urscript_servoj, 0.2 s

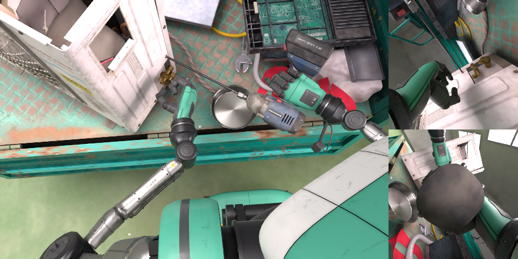R joints 9 43 -38 114 103 -6 -101, 469 -36 825, 72 36 -59, 12 77 62, 34, tips 16 11 125, 16 76 126, 6 42 77, -9 38 75, -21 36 73. L joints 0 57 -37 127 -51 -54 11, 479 266 858, 74 65 -14, -66 75 1, 10, tips 17 -29 106, 18 -65 107, 6 -43 74, -10 -40 66, -22 -39 60. Torso joints 236. Camera 112 175 1632, 29 3 -96, -7 -100 -5
servoj([0.1581, 0.7491, -0.6548, 1.9950, 1.7914, -0.1086, -1.7557]) # right
rq_move(166) # right
set_thumb([0.016, 0.011, 0.125]) # right
set_index([0.016, 0.076, 0.126]) # right
set_middle([0.006, 0.042, 0.077]) # right
set_ring([-0.009, 0.038, 0.075]) # right
set_little([-0.021, 0.036, 0.073]) # right
servoj([0.0065, 0.9940, -0.6444, 2.2112, -0.8964, -0.9431, 0.1879]) # left
rq_move(227) # left
set_thumb([0.017, -0.029, 0.106]) # left
set_index([0.018, -0.065, 0.107]) # left
set_middle([0.006, -0.043, 0.074]) # left
set_ring([-0.010, -0.040, 0.066]) # left
set_little([-0.022, -0.039, 0.060]) # left
set_torso([0.236])

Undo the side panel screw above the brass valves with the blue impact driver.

servoj([0.2221, 0.8027, -0.7436, 2.0010, 1.7629, -0.0382, -1.6770]) # right
rq_move(175) # right
set_thumb([0.016, 0.013, 0.125]) # right
set_index([0.017, 0.075, 0.126]) # right
set_middle([0.006, 0.042, 0.075]) # right
set_ring([-0.009, 0.038, 0.073]) # right
set_little([-0.020, 0.037, 0.070]) # right
servoj([0.0023, 0.9976, -0.6425, 2.2104, -0.8999, -0.9417, 0.1959]) # left
set_index([0.017, -0.066, 0.108]) # left
set_middle([0.006, -0.044, 0.075]) # left
set_little([-0.021, -0.039, 0.060]) # left
